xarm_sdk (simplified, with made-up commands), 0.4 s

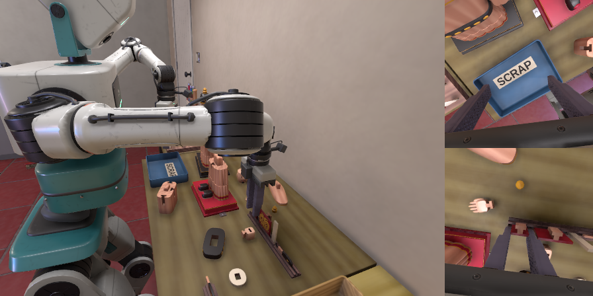R 495 -161 46, -1 0 -100, 2 -100 0, 30. L 297 218 157, 0 0 -100, -39 -92 0, 110. Base. Camera 199 -684 518, 31 86 -41, 94 -33 1
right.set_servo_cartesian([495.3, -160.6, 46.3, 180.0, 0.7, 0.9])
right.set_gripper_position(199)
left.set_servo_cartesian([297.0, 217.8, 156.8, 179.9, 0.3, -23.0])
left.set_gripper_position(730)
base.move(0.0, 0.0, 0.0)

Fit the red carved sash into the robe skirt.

right.set_servo_cartesian([483.0, -154.0, 72.9, 180.0, 0.7, 0.9])
right.set_gripper_position(2)
left.set_servo_cartesian([296.9, 217.6, 156.9, 179.9, 0.2, -23.0])
